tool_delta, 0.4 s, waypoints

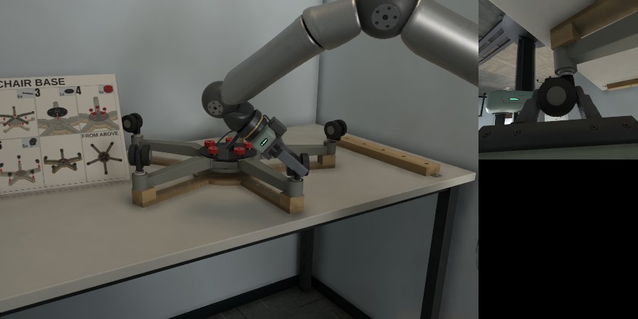R 132 314 954, 76 64 2, -1 -1 100, 51. Camera 427, 0 30 95, 100 -1 0

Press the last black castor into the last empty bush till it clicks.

R511501510500500500490
